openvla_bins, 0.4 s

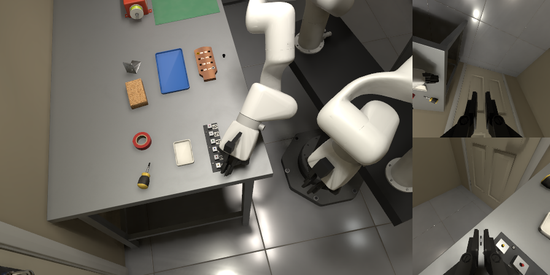R 69 96 1085, -39 90 21, -85 -44 30, 8. L 277 120 878, -28 62 73, 52 74 -42, 13. Camera 1042, -8 -45 -89

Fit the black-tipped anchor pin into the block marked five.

129 129 130 128 128 128 26 128 128 128 128 128 128 37
